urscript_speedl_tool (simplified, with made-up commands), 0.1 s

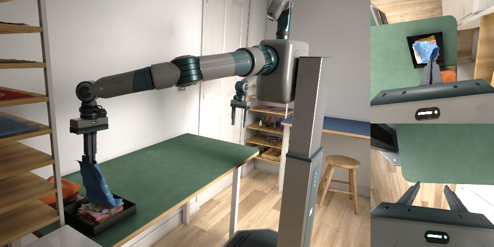R 377 467 1914, 0 100 0, -73 0 68, 80. L -335 393 983, -3 100 -3, -58 -4 -81, 4. Base. Camera 1396, 1 24 97, 100 -2 0

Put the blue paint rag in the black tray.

right: speedl(in_tool([0.000, 0.000, 0.000, 0.00, 0.00, 0.00]), a=5)
right: rq_move(95)
left: speedl(in_tool([0.004, 0.051, 0.066, -0.11, -0.01, 0.02]), a=5)
left: rq_move(244)
set_base([0.000, 0.000, 0.00])
